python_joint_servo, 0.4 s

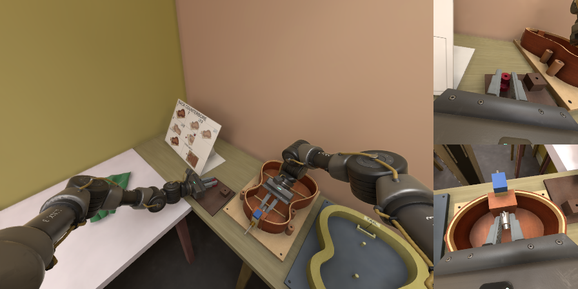R joints 81 12 -116 51 -67 55 -18, 515 -123 919, -53 49 -70, 56 81 14, 18. L joints 58 31 -112 71 29 7 -107, 649 109 889, 61 -75 -24, -78 -63 0, 19. Torso joints 833. Base. Camera 135 13 1540, 77 12 -63, 15 -99 0
right.servo_j([1.405, 0.217, -2.027, 0.891, -1.172, 0.964, -0.323])
right.gripper.move(0.018)
left.servo_j([1.004, 0.544, -1.948, 1.248, 0.504, 0.121, -1.869])
left.gripper.move(0.019)
torso.move(0.833)
base.move(0.000, 0.000, 0.000)

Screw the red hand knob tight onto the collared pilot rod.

right.servo_j([1.405, 0.218, -2.026, 0.892, -1.172, 0.963, -0.322])
right.gripper.move(0.000)
left.servo_j([1.041, 0.578, -1.960, 1.320, 0.465, 0.088, -1.865])
left.gripper.move(0.000)
